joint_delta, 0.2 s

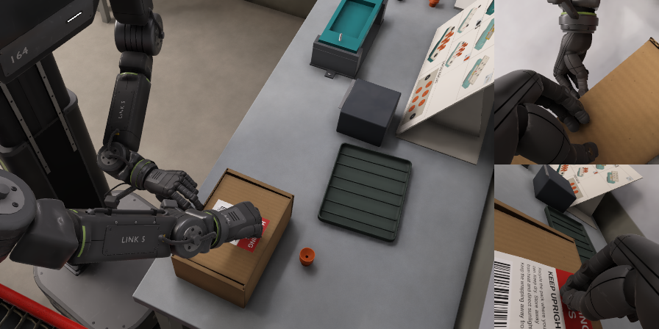R joints 82 19 -128 82 51 4 34, 511 34 100, 9 24 -97, 33 91 26, 0, tips 14 41 103, 19 45 106, 6 38 103, -8 36 47, -18 35 43. L joints -6 10 -60 84 -101 -68 111, 390 15 60, 83 8 -56, -55 -6 -83, 19, tips 13 -23 104, 20 -55 105, 5 -55 105, -9 -34 55, -18 -33 50. Torso joints 902. Base. Camera 797 -353 989, -34 46 -82, 80 60 0

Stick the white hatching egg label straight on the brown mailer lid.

R436571591582459419450500t501518491i497485494m498494497r500500500l500500500 L500500501500502501499501t500501500i500501500m500500500r500500499l500500499 B500500500
